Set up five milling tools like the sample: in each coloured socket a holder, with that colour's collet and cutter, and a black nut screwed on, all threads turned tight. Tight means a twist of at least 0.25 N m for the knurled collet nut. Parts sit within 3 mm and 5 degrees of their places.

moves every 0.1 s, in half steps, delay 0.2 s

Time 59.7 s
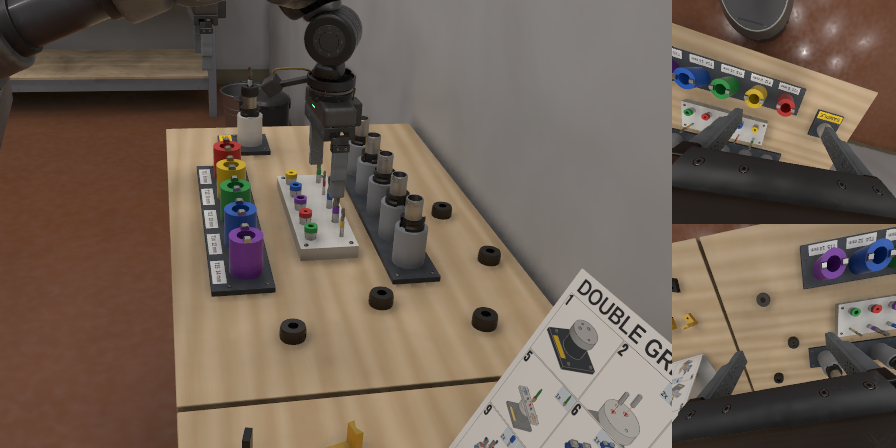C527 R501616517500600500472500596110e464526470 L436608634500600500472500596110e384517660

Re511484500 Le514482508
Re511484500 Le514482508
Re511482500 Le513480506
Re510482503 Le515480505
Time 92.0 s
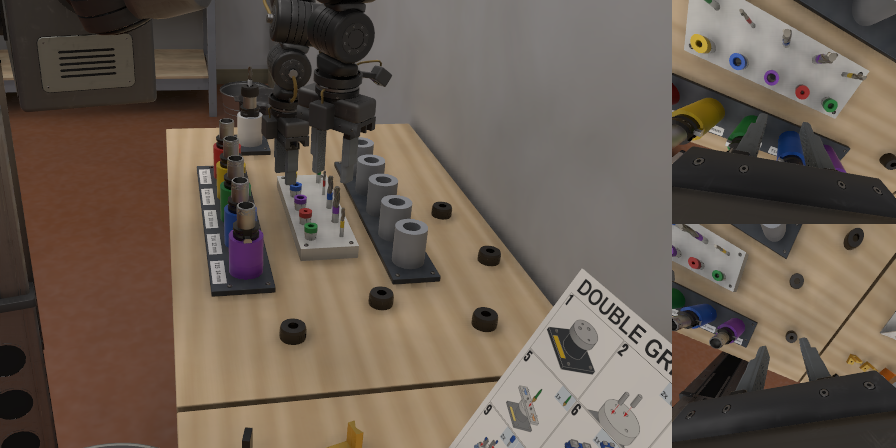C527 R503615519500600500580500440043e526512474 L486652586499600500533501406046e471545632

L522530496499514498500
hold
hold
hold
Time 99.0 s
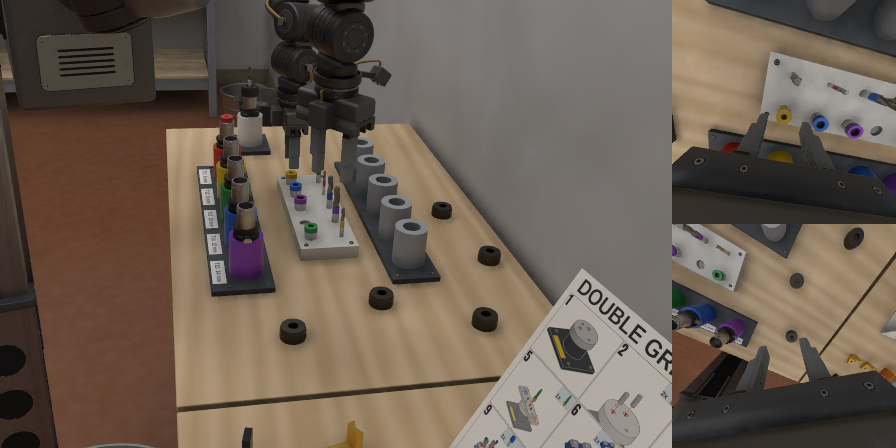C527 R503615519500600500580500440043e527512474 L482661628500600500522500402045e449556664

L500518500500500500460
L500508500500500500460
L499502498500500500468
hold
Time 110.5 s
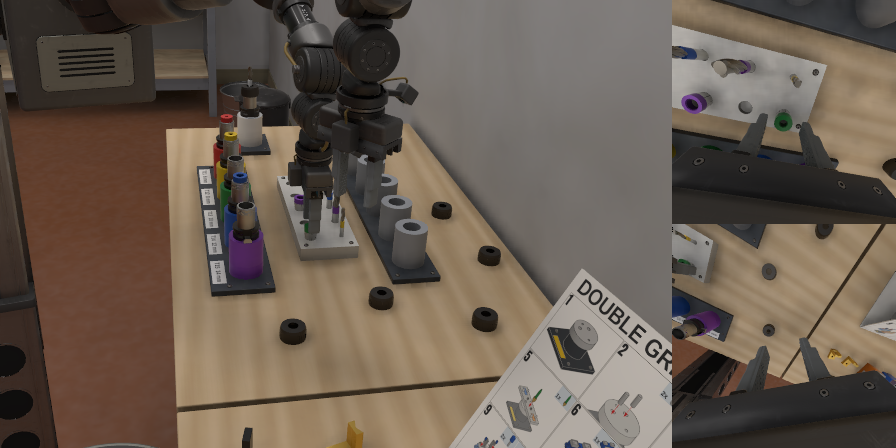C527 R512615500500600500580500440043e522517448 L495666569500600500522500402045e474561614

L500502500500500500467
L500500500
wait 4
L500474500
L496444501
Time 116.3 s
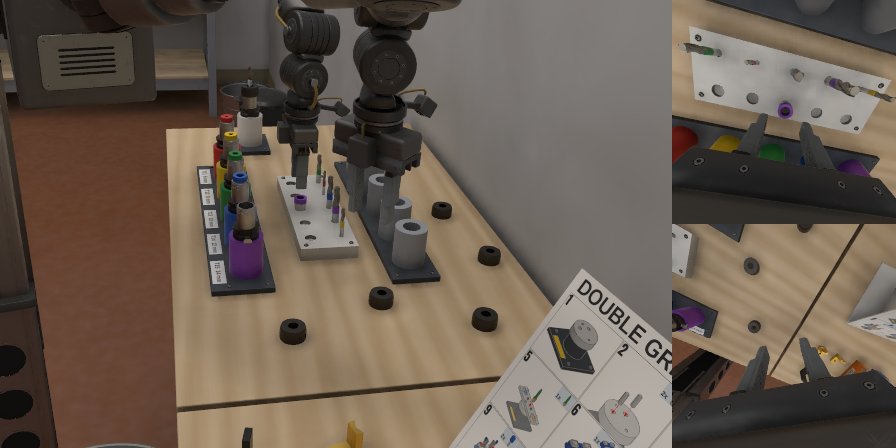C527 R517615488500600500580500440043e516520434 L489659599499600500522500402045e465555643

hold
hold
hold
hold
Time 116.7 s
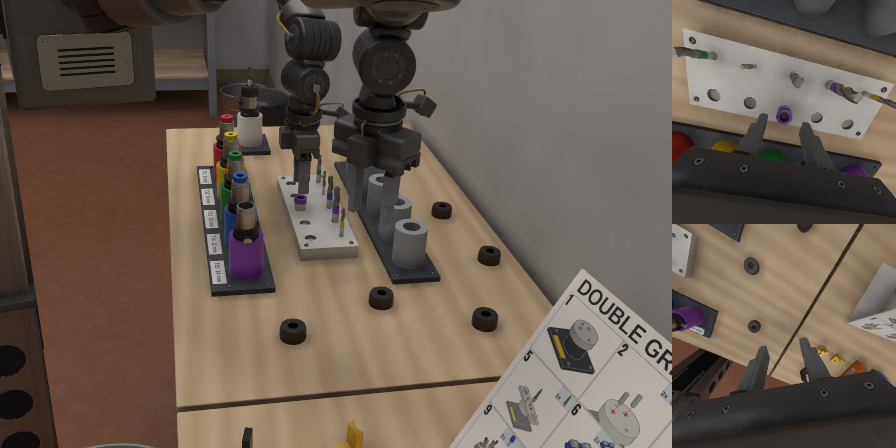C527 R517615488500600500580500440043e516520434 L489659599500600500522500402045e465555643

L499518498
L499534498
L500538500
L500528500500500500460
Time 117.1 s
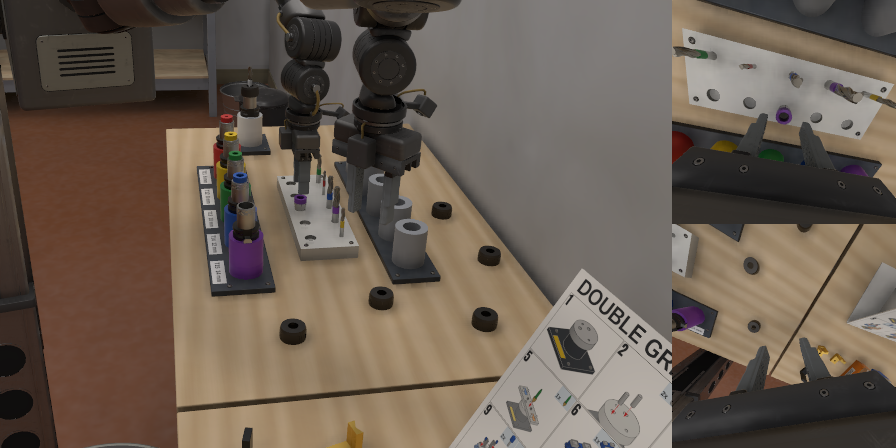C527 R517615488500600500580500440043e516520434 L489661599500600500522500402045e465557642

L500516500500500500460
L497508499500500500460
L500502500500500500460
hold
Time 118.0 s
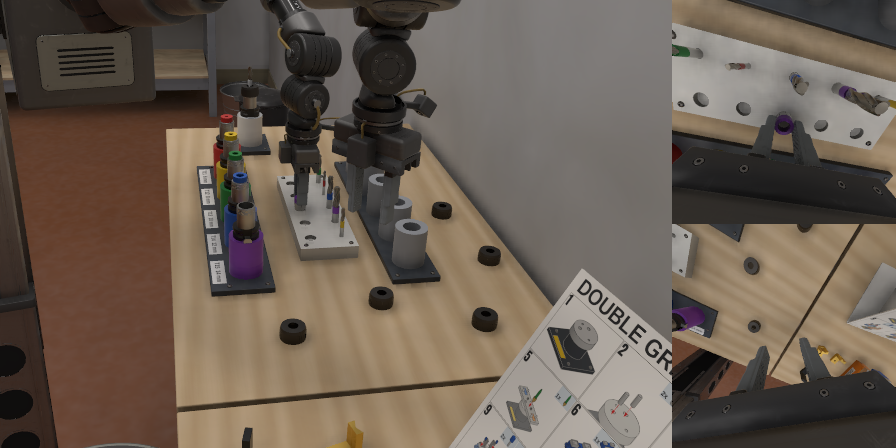C527 R517615488500600500580500440043e516520434 L489666599499600500522500402024e465560641

L492418478
L482410453e518436487
L472416425
L467426406
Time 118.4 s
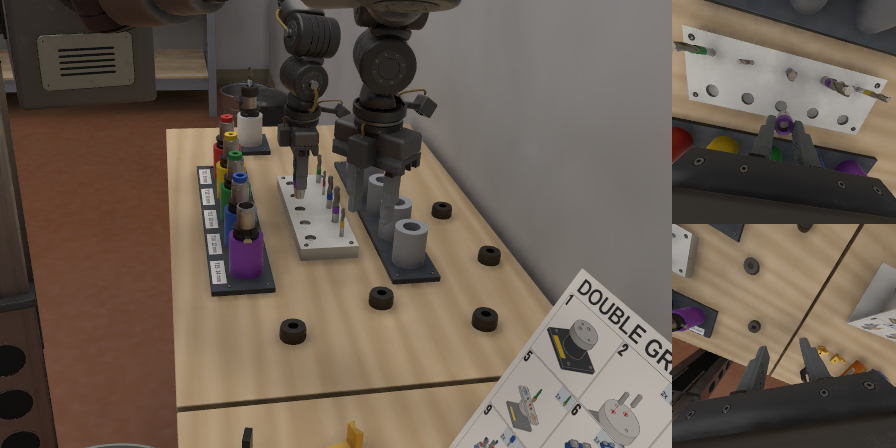C527 R517615489500600500580500440043e516520434 L487652594500600500522500402024e466551642

L462440393
L460448389
L458458388500500500500
L458462388e529458391
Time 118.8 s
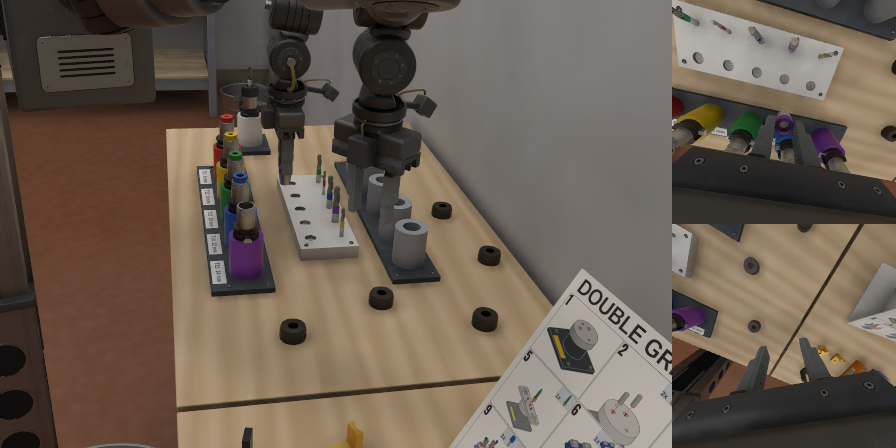C527 R517615488500600500580500440043e516520434 L480639574500600500522500402024e473544628

Re500496500 L457468386e523458380
L459476391e516472389
R499500498 L466490410
L477500438
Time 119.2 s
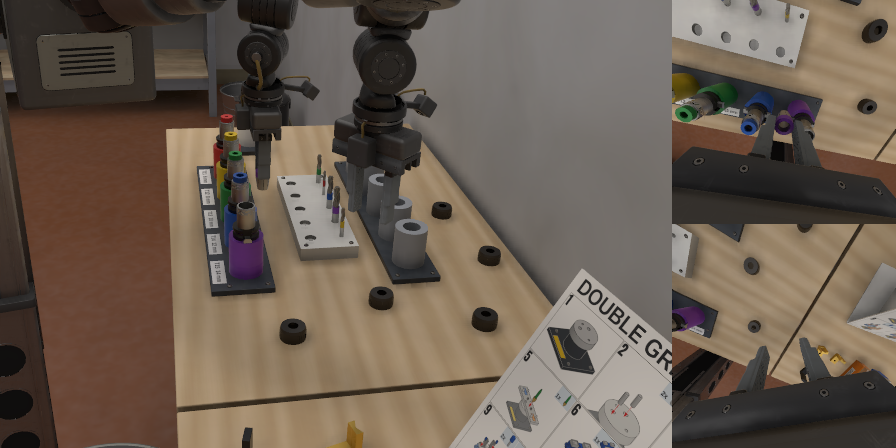C527 R517615488500600500580500440043e516519434 L471633551500600500522500402024e477537605

L487506471
hold
L501500502
hold
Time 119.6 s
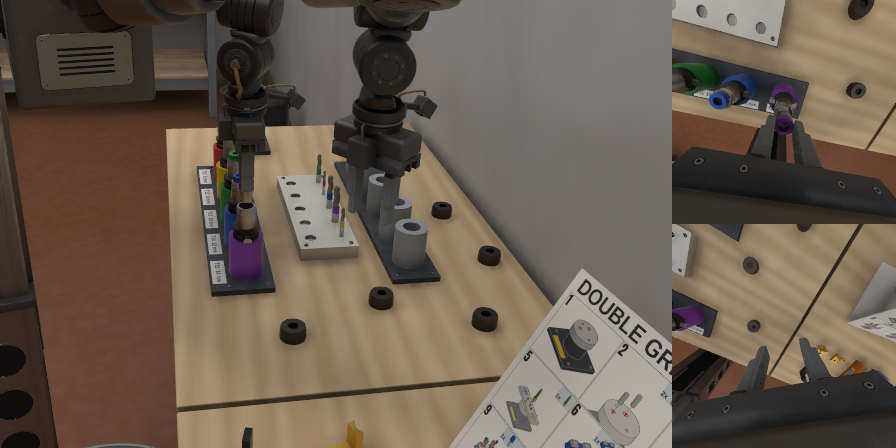C527 R517615488500600500580500440043e516519434 L468633543500600500522500402024e478538597

hold
L497520499
L498538501
L498542501
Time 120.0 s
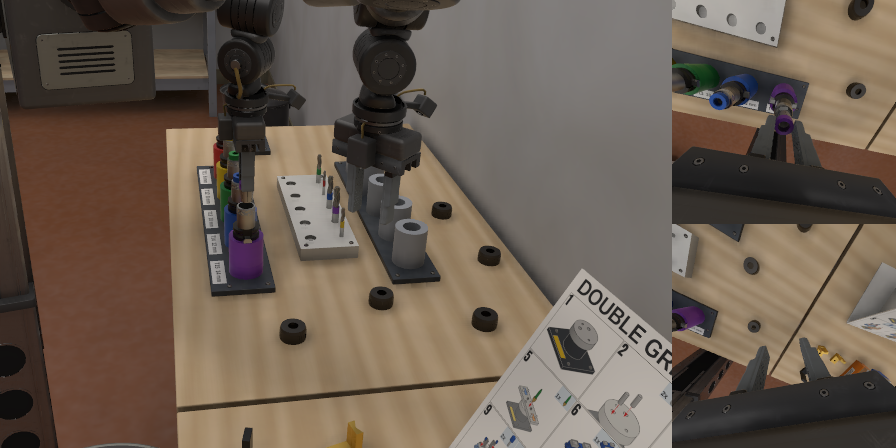C527 R517615488500600500580500440043e516519434 L468634543500600500522500402024e478539597

L499532503
L498518501
L498508501500500500512
L500502500
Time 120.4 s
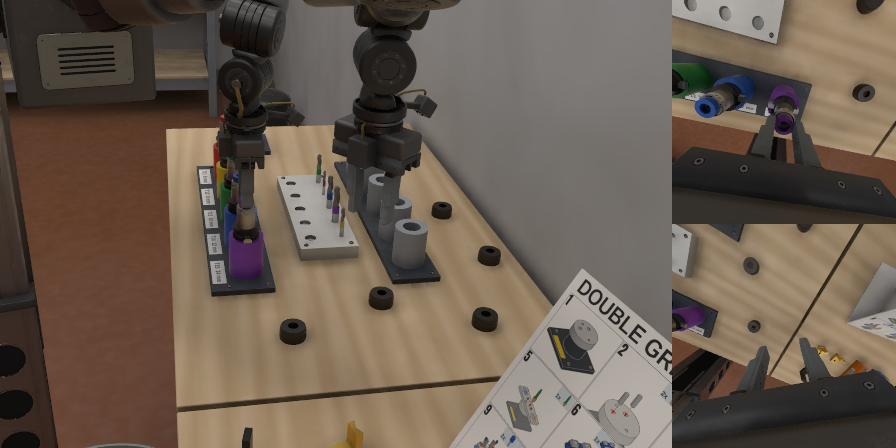C527 R517615488500600500580500440043e516519434 L468641543500600500522500402024e477545596

hold
hold
hold
hold
L501476502500500500497
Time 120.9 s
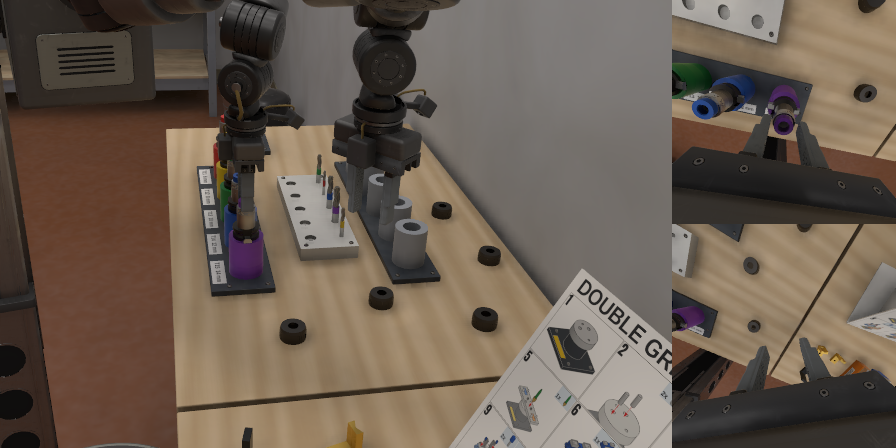C527 R517615488500600500580500440043e516519434 L468642543500600500522500402036e477545596

L508458505500500500494
L533462524
L560484546500500500494
L586504564
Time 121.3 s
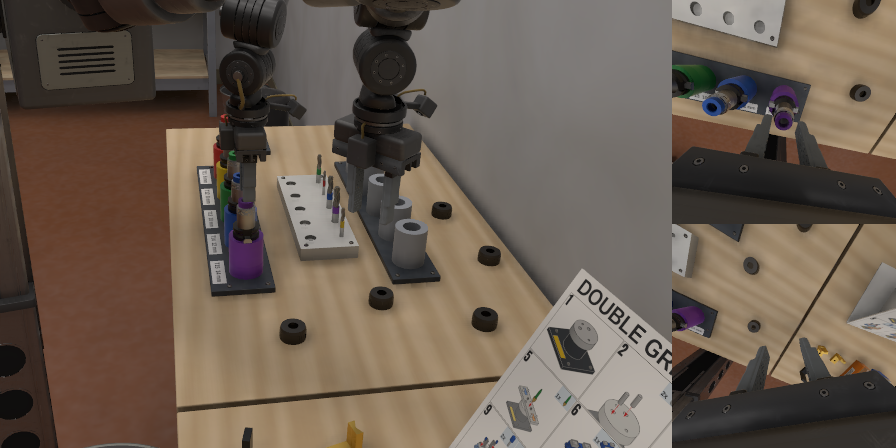C527 R517615488500600500580500440043e516519434 L470636545500600500522500402030e478540599

L597520570
L600532573
L598538572
L594542569e497516520
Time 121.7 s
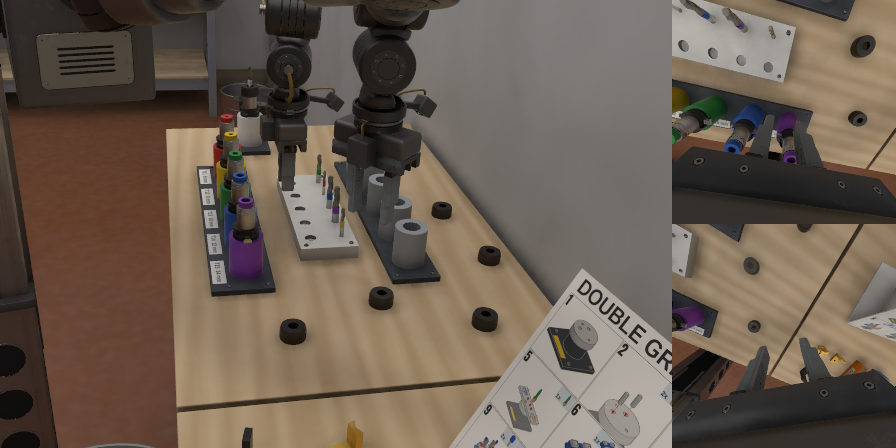C527 R517615488500600500580500440043e516519434 L489639558499600500522500402028e477541610

L589544565
L570542550
L548536535
L523522515
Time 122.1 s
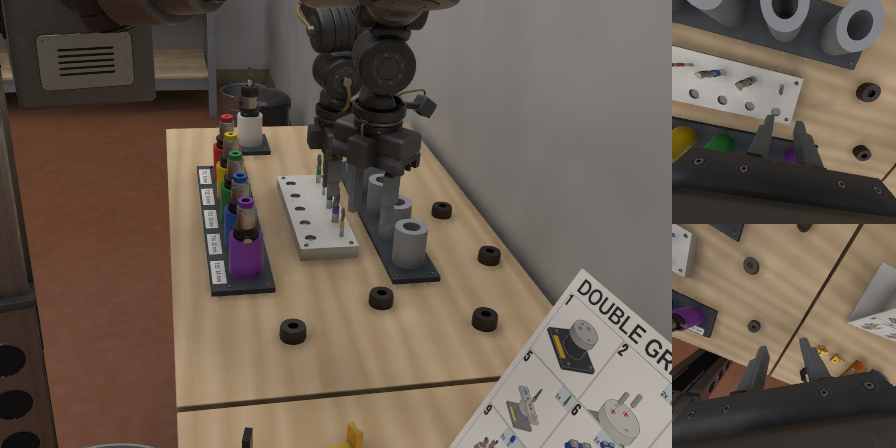C527 R517615488500600500580500440043e516519434 L507648571499600500522500402028e476545613

L508508505
hold
hold
hold
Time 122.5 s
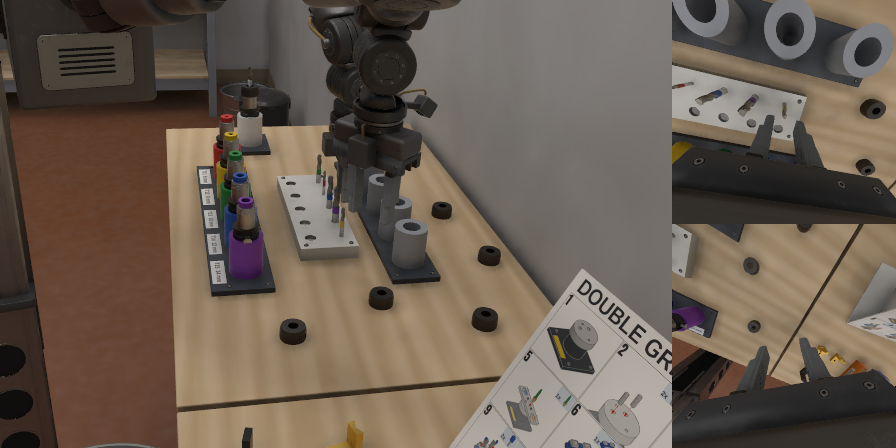C527 R517615488500600500580500440043e516519434 L510650573500600500522500402028e476547612

L499516498
L499532498
L499546498
L500546500
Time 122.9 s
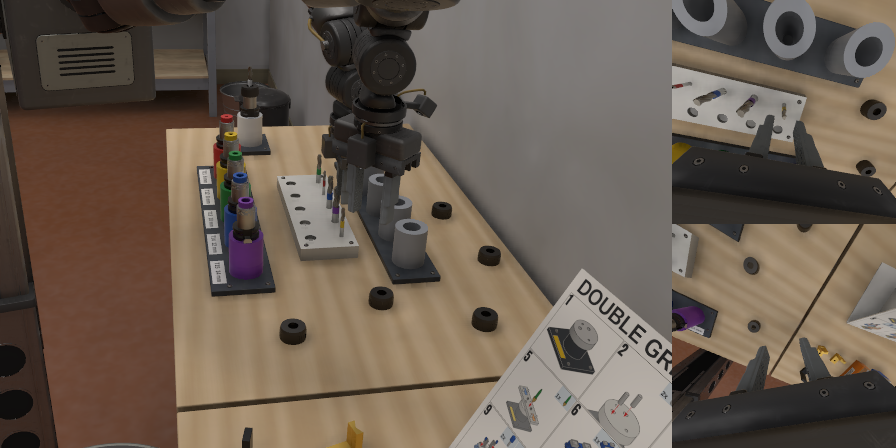C527 R517615488500600500580500440043e516519434 L510654573500600500522500402028e476550611

L499540498e493540494
L500526500500500500472e495534498
L501514502
L499506503
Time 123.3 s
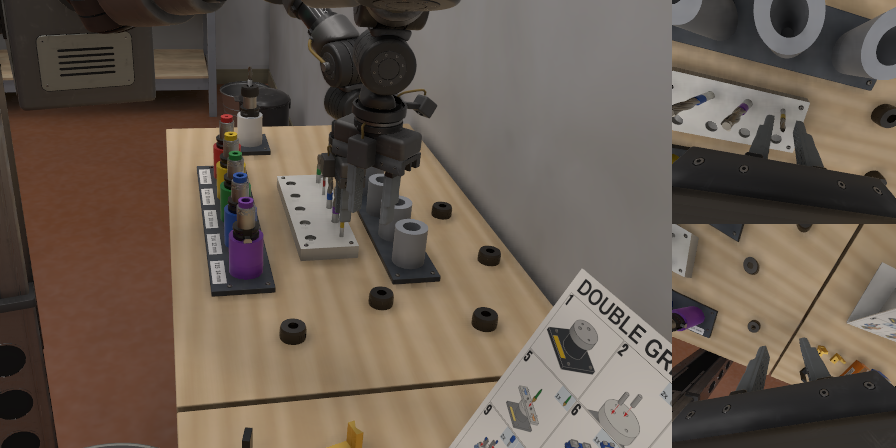C527 R517615488500600500580500440043e516519434 L510661572500600500522500402028e475557609

hold
hold
hold
hold
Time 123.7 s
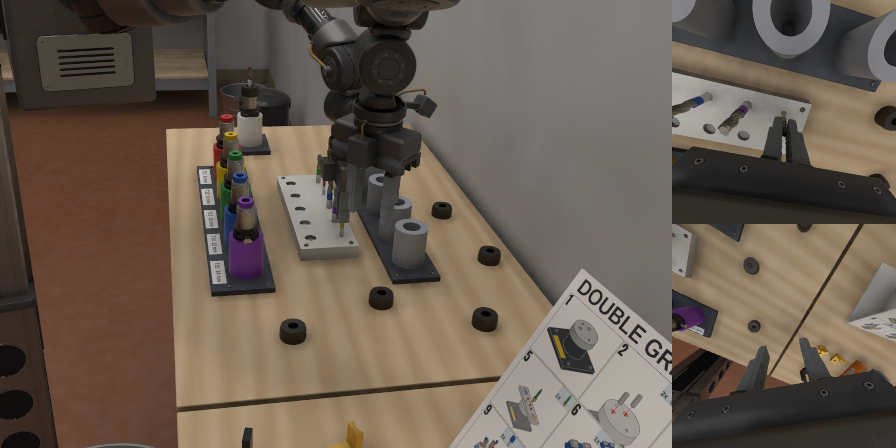C527 R517615488500600500580500440043e516519434 L510662573500600500522500402006e475558609

hold
L500472500
L498442501
L486414509
L468406523
L443410543500500500500
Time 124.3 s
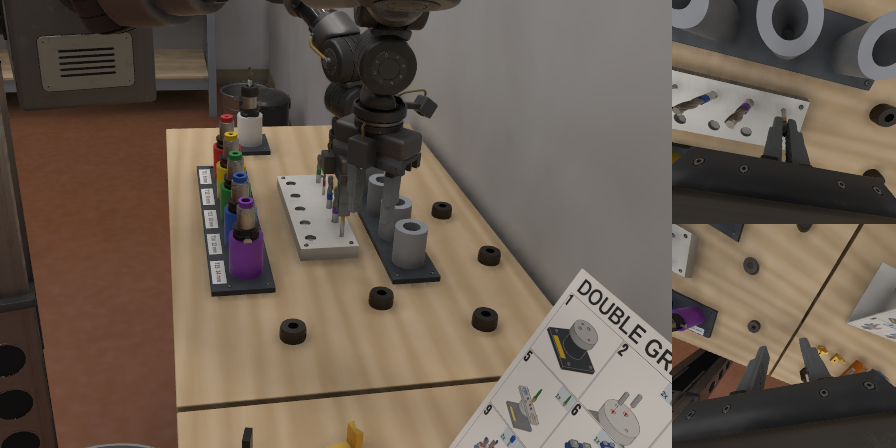C527 R517615488500600500580500440043e516519434 L510655573500600500522500402006e476551613

L422424559
L407436569
L400444574e459452601
L398452575e454454594
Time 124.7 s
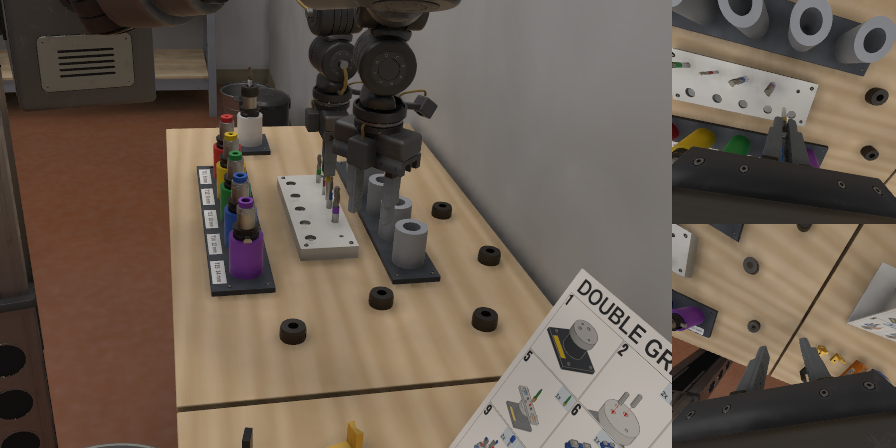C527 R517615488500600500580500440043e516519434 L498638582501600500522500402006e472539632

L398458575
L394462576
L394468576
L394472576
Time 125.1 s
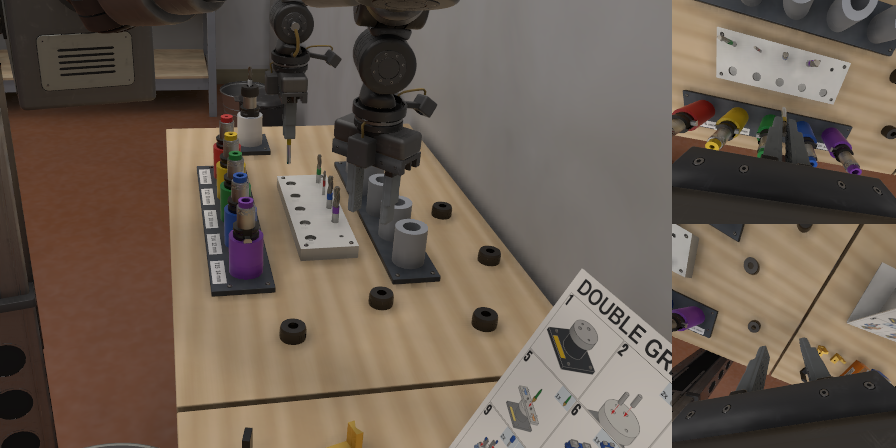C527 R517615488500600500580500440043e516519434 L478628597501600500522500402006e461531652

L400478574
L416490562e438488562
L441500542
L467504521
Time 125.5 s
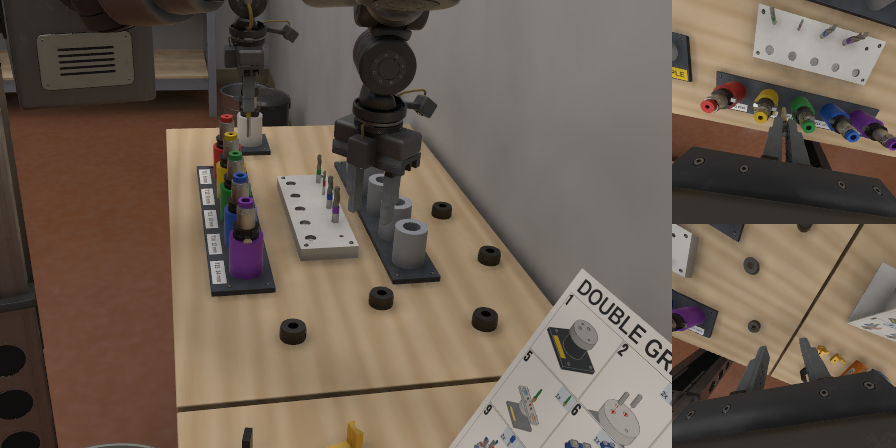C527 R517615488500600500580500440043e516519434 L455623613501600500522500402006e447527667

hold
hold
hold
hold
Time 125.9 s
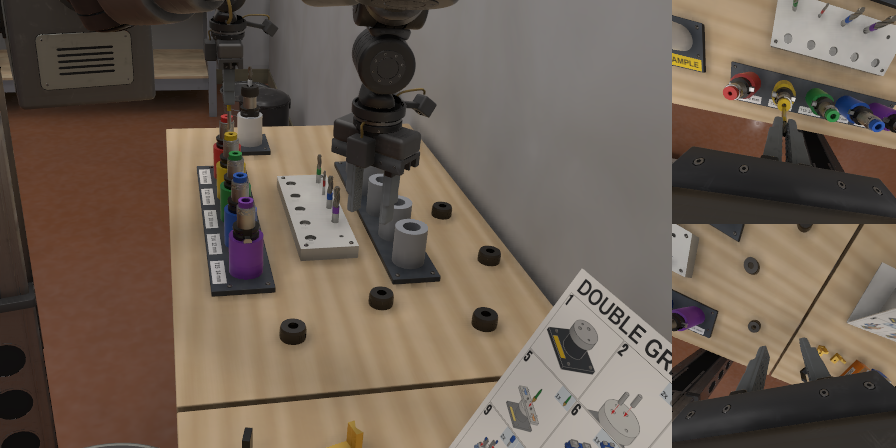C527 R517615488500600500580500440043e516519434 L451623616500600500522500402006e445527670

L501516502
L503532501
L503542501
L501542502
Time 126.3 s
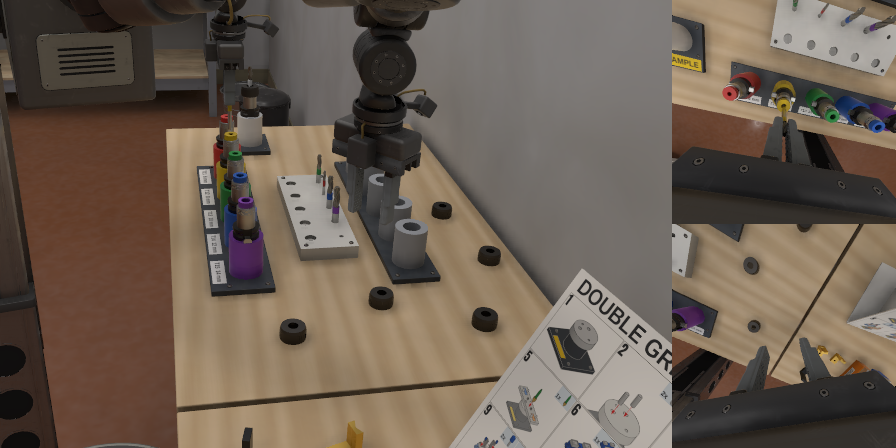C527 R517615488500600500580500440043e516519434 L452625616500600500522500402006e445530670

L500536500
L498526501
L498514501
L500506500500500500513
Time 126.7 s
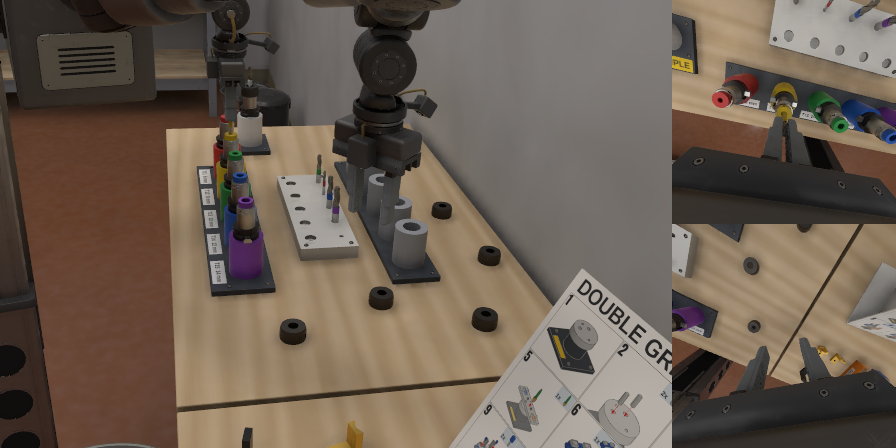C527 R517615488500600500580500440043e516519434 L452633616500600500522500402006e445538670

hold
hold
hold
hold
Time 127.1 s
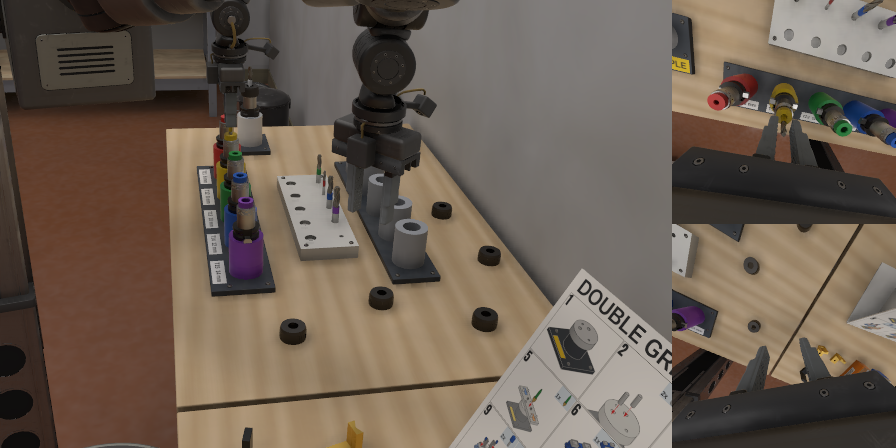C527 R517615488500600500580500440043e516519434 L452634616500600500522500402019e445538670

hold
L498476501
L502452499500500500504
L515446499
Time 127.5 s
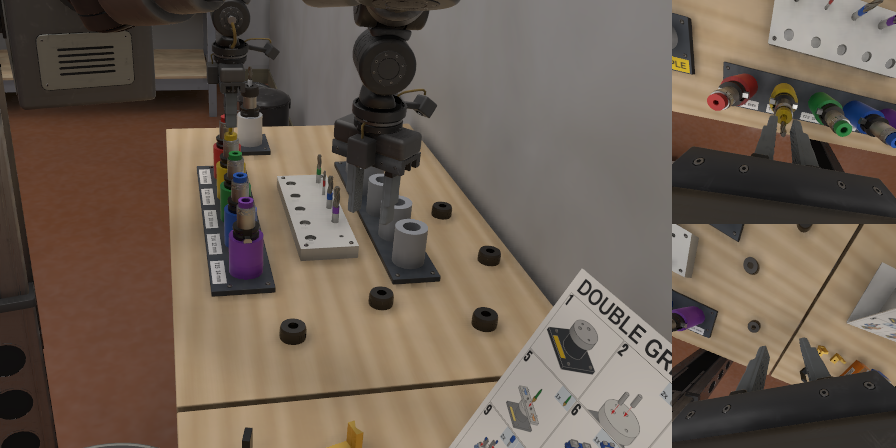C527 R517615488500600500580500440043e516519434 L452633616500600500522500402019e445537670

L532462499500500500507
L562494500e514482486
L589524503e524512478
L604546504e532530473
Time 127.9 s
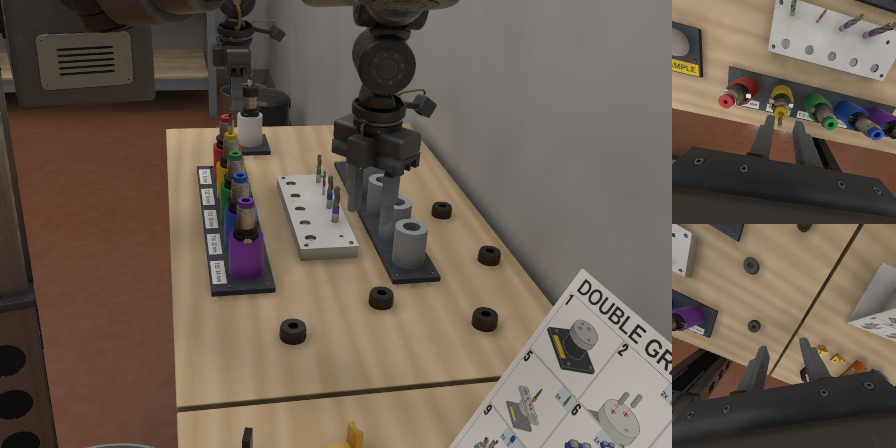C527 R517615488500600500580500440043e516519434 L458626616500600500522500402026e446530669

L606554503
L606560503
L601564502
L597566502
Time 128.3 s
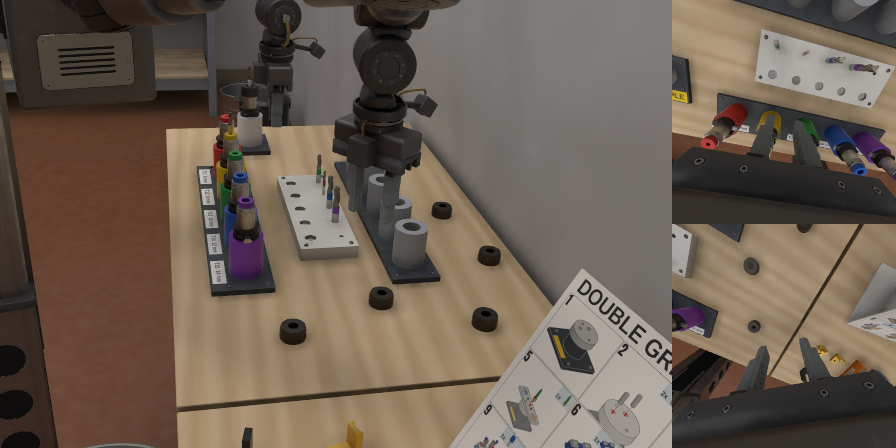C527 R517615488500600500580500440043e516519434 L480636617499600500522500402026e453537662

L591564502
L571558501
L548544501
L522526500
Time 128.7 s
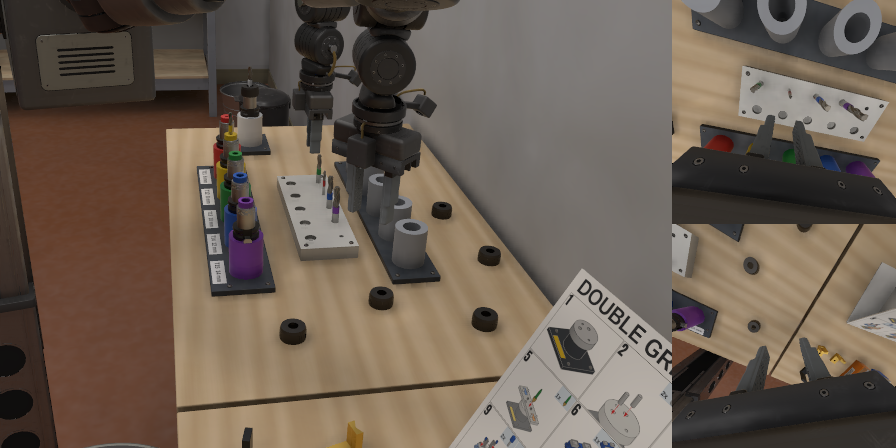C527 R517615488500600500580500440043e516519434 L498649617499600500522500402026e461547652

hold
hold
hold
hold
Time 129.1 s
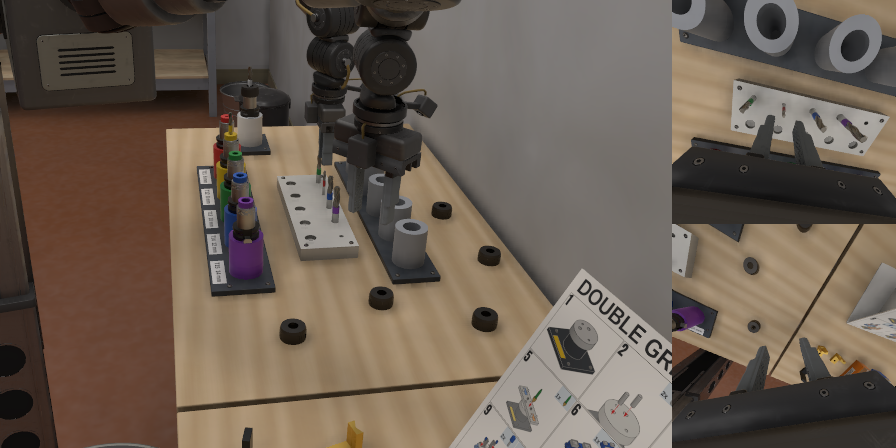C527 R517615488500600500580500440043e516519434 L500652617500600500522500402026e462549650

L503514501
L503530501
L500546500
L499550498
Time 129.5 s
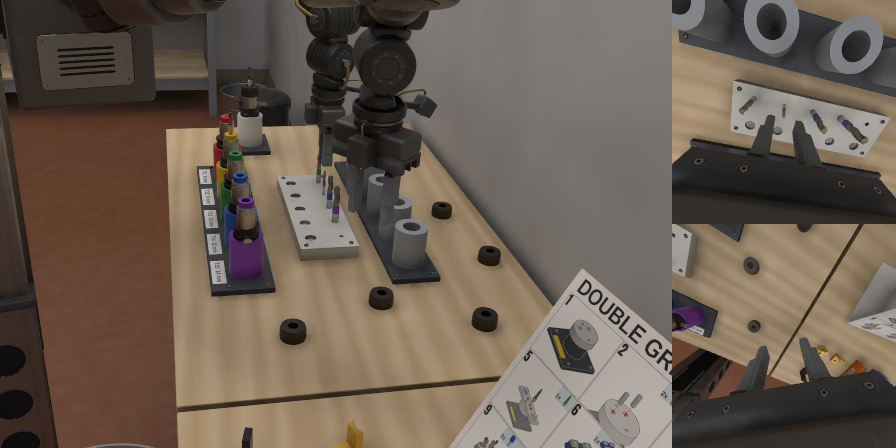C527 R517615488500600500580500440043e516519434 L501655617500600500522500402026e462551650

L498540501
L500526500502500499474
L500514500
L500506500
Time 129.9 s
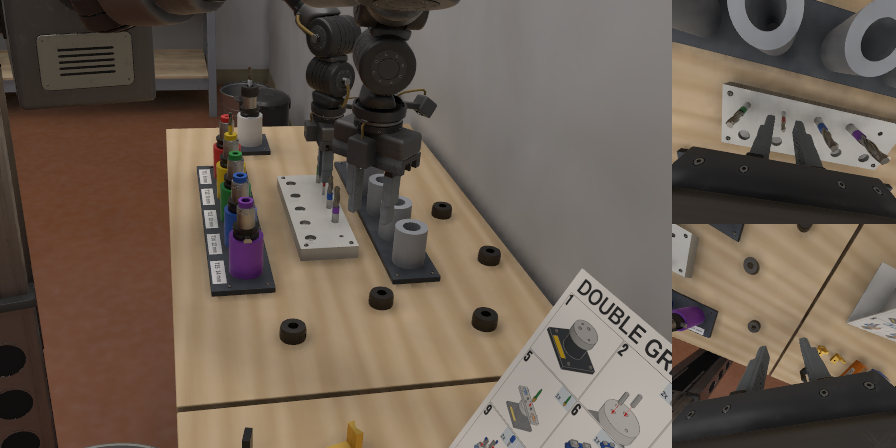C527 R517615488500600500580500440043e516519434 L501663617500600500522500402026e462557647

hold
hold
hold
L500500500
hold
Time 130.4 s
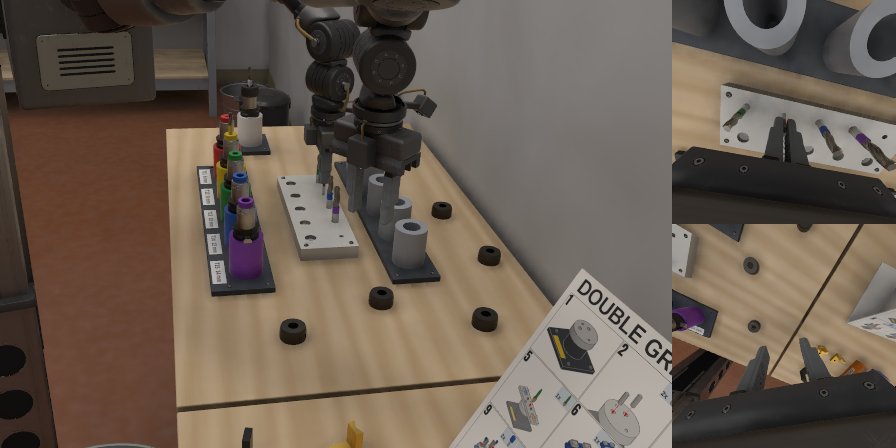C527 R517615488500600500580500440043e516519434 L501664617500600501522501402004e462557647

hold
L500472500
L496440501e498452518
L484412508e489430534
L463402516e477422547
L437404526
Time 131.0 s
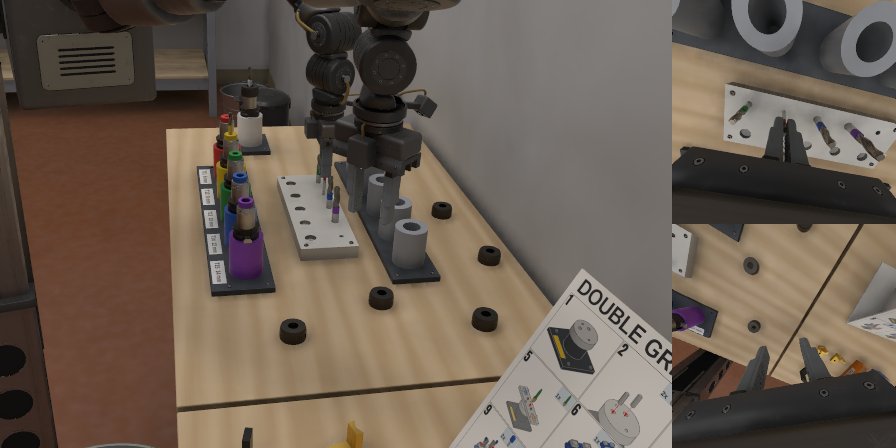C527 R517615488500600500580500440043e516519434 L500656617500600501522501402004e461549651

L413416537
L395430546
L389440551
L387448551
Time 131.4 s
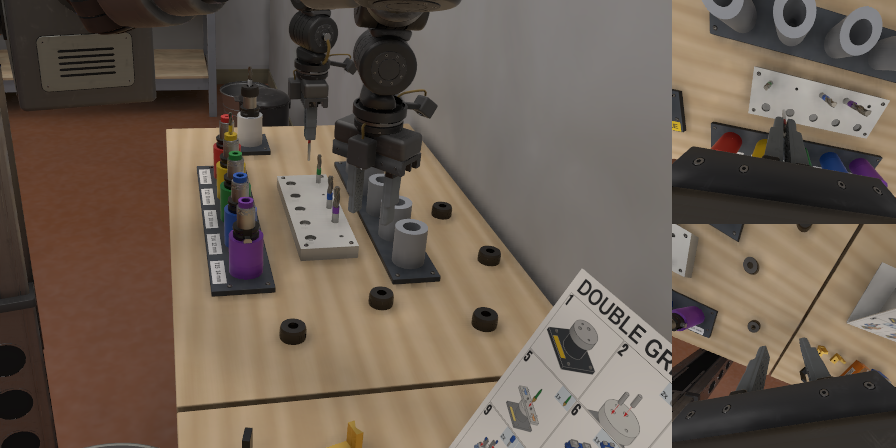C527 R517615488500600500580500440043e516519434 L487637623501600501522501402004e451536665

L384454550
L384462548499500503500
L387470547e396478559
L406484540e412486544
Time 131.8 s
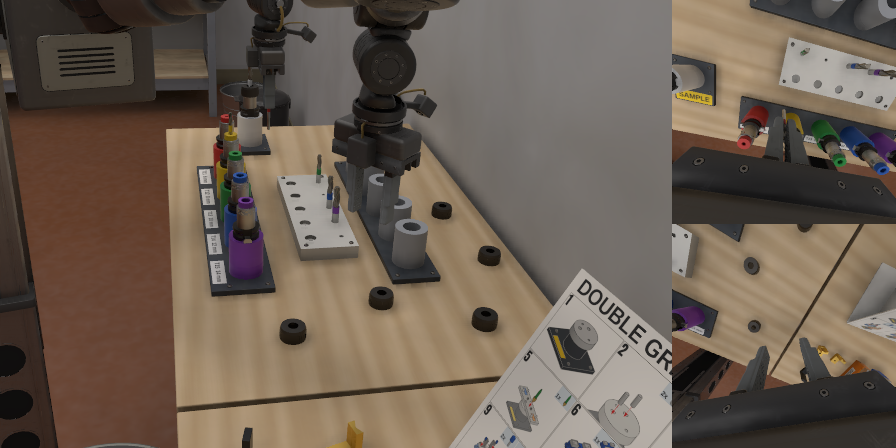C527 R517615488500600500580500440043e516519434 L464627633501600501522500402004e432530680

L432498530
L463504516
hold
L500500500
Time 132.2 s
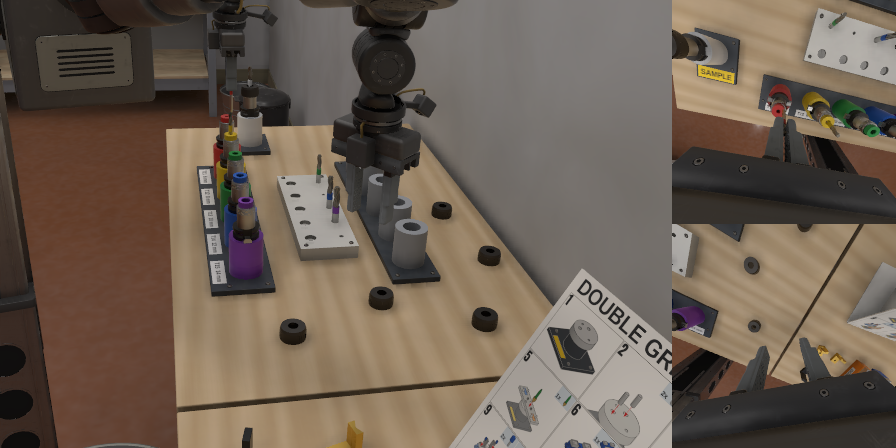C527 R516615488500600500580500440043e516519434 L447624641500600500522500402004e418529686

hold
hold
L498516501
L499532503
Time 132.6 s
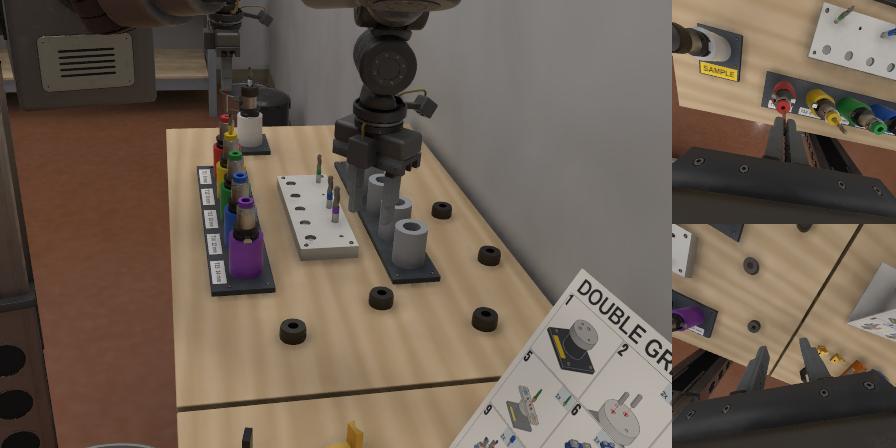C527 R517615488500600500580500440043e516519434 L447624641500600500522500402004e418529686

L501542502
L503542501
L500536500
L497526499
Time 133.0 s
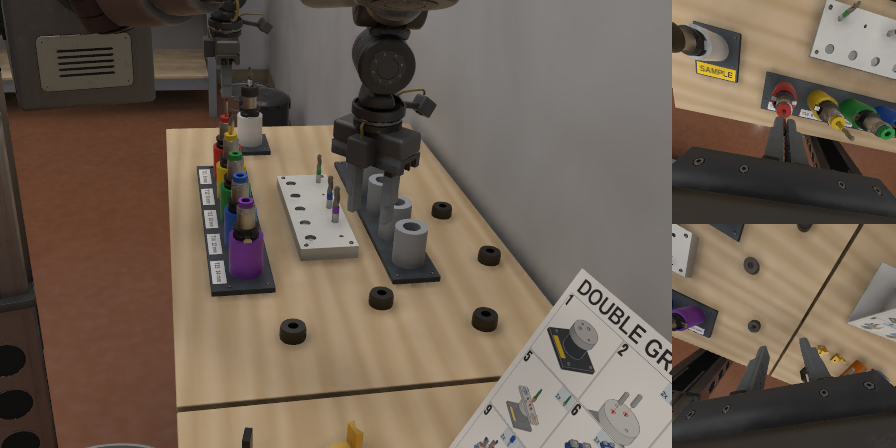C527 R517615488500600500580500440043e516519434 L447631641500600500522500402004e419534686

L498514501
L500506500500500500513
hold
hold
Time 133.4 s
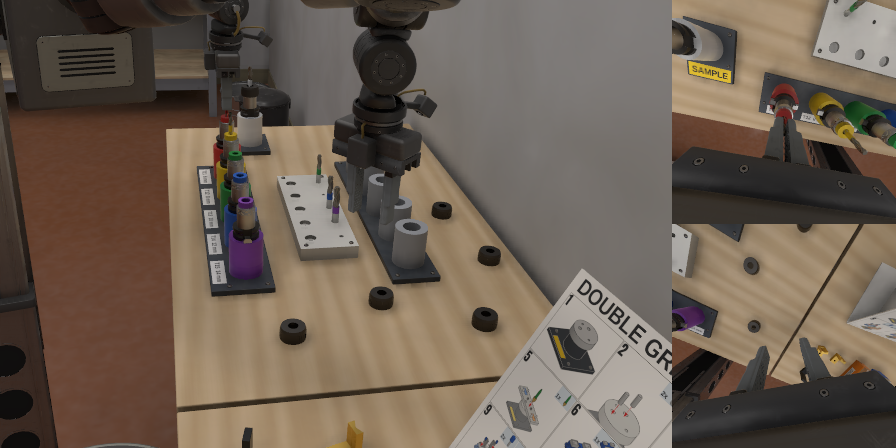C527 R517615488500600500580500440043e516519434 L447635641500600500522500402004e419537686

hold
hold
hold
L497476499500500500504
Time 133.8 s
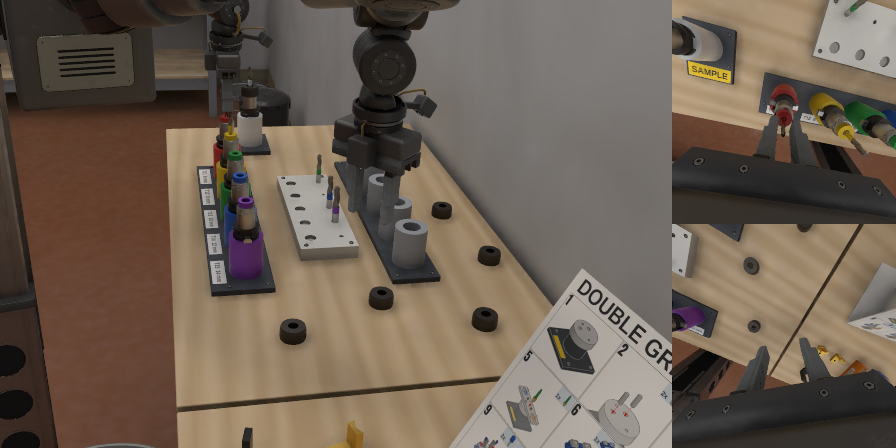C527 R517615488500600500580500440043e516519434 L447636641500600500522500402017e419537686

L502452499500500500508
L516446498e505454496
L534458494500500500505
L564488489
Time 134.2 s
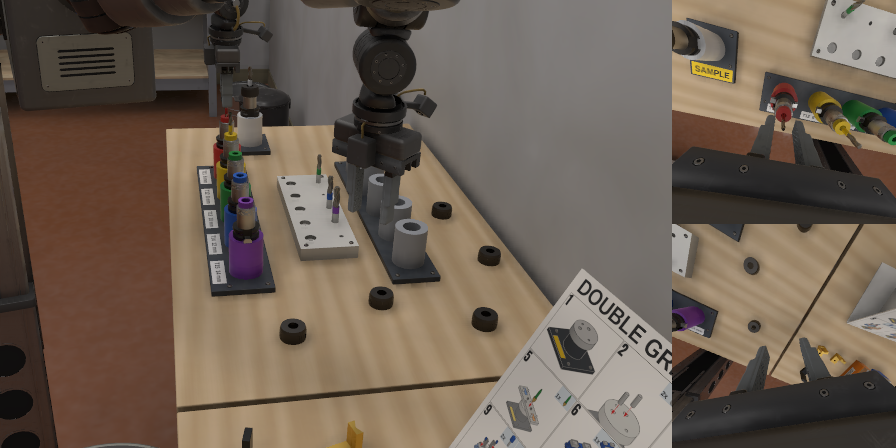C527 R517615488500600500580500440043e516519434 L447630641500600500522500402025e419532686

L592516482
L608538481
L612546479
L610550480e582532446
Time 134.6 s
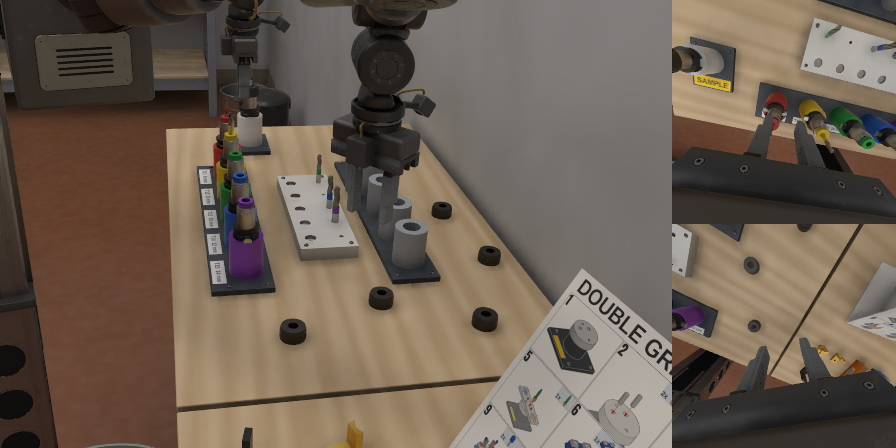C527 R517615488500600500580500440043e516519434 L461629638499600500522500402030e432532680

L606554481e578536441
Re500502500 L602558483e572540441
L596560483
L574554487
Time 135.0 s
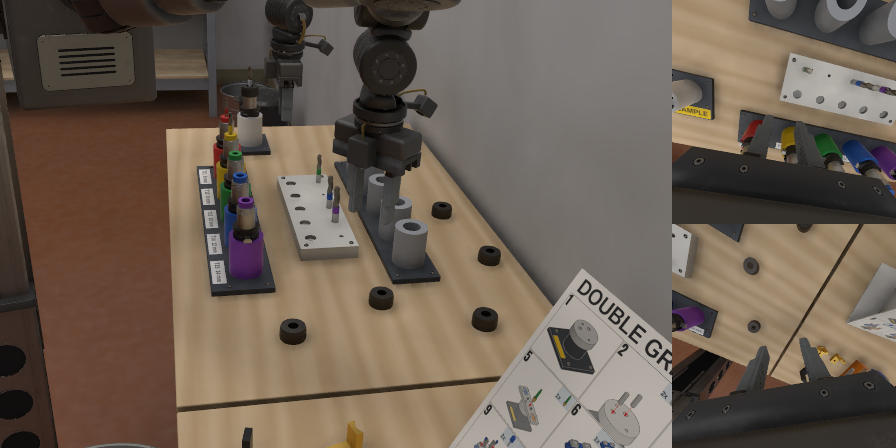C527 R517615488500600500580500440043e516519434 L483639634499600500522500402030e448539668

L550542492
L523524498
L506508500
hold
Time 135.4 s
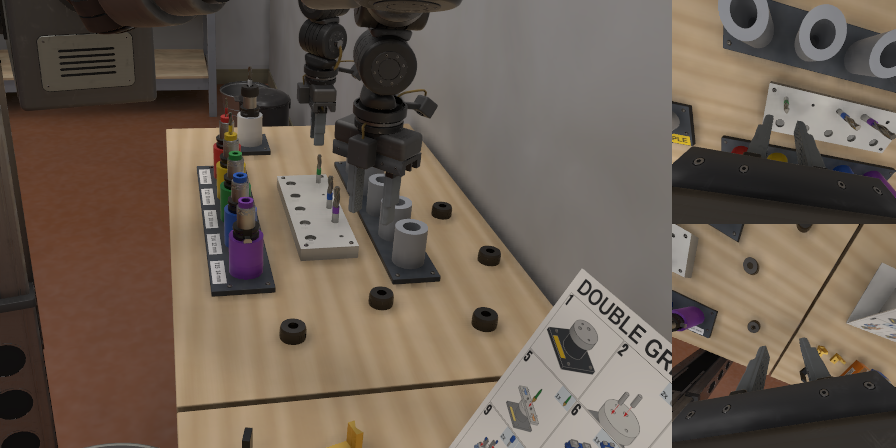C527 R517615488500600500580500440043e516520434 L497649631499600500522500402030e455546660

hold
hold
L500516500
L500532500
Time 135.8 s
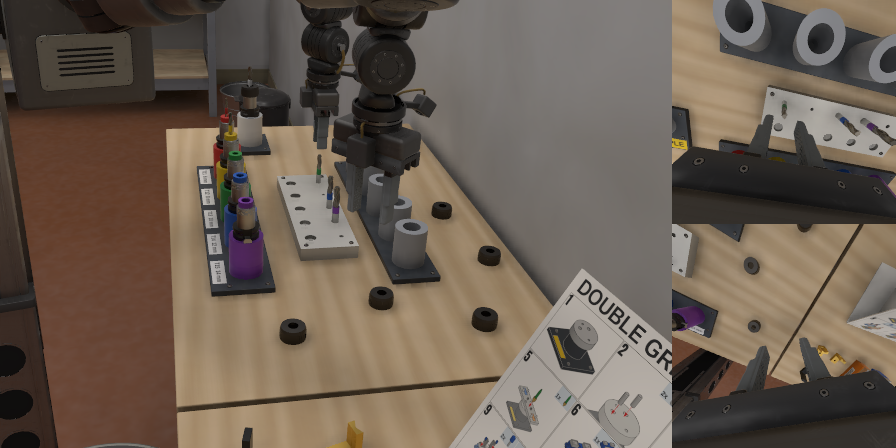C527 R517615488500600500580500440043e516520434 L497649631500600500522500402030e455546660

L498546501
L500548500
L500540500
L500526500499500498470
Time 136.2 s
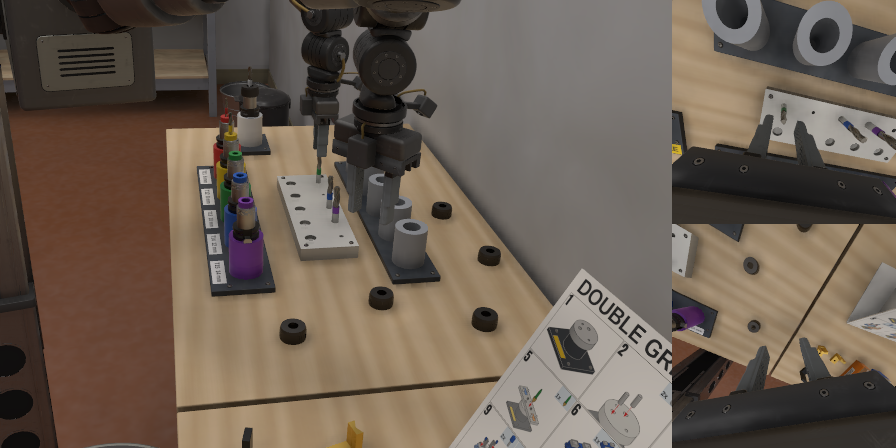C527 R517615488500600500580500440043e516520434 L497656631499600500522500402030e456552658

L500512500
L500504500
L500500500
hold
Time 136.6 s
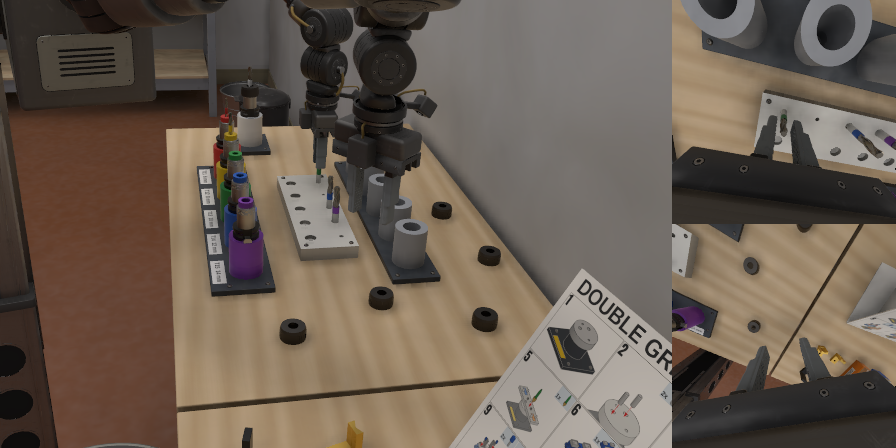C527 R517615488500600500580500440043e516520434 L497661631500600500522500402009e456555658

hold
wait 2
L500474500
L497444499
L489414489
